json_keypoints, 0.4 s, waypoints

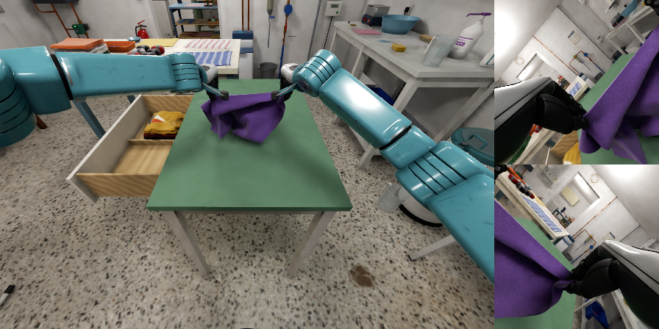R 762 -120 1017, 46 -1 -89, 88 13 45, 0, tips 11 39 125, 22 50 126, 5 52 126. L 761 110 1016, 45 2 -89, -88 13 -45, 0, tips 17 -38 125, 22 -53 126, 7 -49 126. Base. Head 0 46. Camera 177 0 1295, 70 0 -72, 0 -100 0
{"right": {"points": [707.0, -118.2, 1123.9, 753.0, -121.3, 1012.6, 770.6, -118.6, 1021.6], "thumb": [11.4, 39.0, 124.8], "index": [21.9, 50.0, 125.6], "middle": [4.8, 52.3, 126.0]}, "left": {"points": [707.1, 107.8, 1123.3, 752.6, 111.0, 1011.9, 770.3, 108.4, 1020.8], "thumb": [16.6, -37.6, 125.4], "index": [21.9, -52.8, 126.4], "middle": [6.8, -48.5, 126.0]}, "base": [0.0, 0.0, 0.000], "head": [0.002, 0.800]}

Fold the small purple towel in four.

{"right": {"points": [671.8, -119.9, 1083.5, 719.9, -123.7, 973.2, 737.4, -121.2, 982.5], "thumb": [18.2, 70.7, 110.5], "index": [18.4, 28.9, 115.7], "middle": [5.0, 42.0, 120.3]}, "left": {"points": [671.2, 110.3, 1083.1, 719.0, 113.0, 972.6, 736.5, 110.4, 981.9], "thumb": [18.3, -69.7, 109.8], "index": [18.6, -29.0, 115.2], "middle": [4.9, -37.8, 119.8]}, "base": [0.1, 0.0, 0.000], "head": [-0.001, 0.800]}
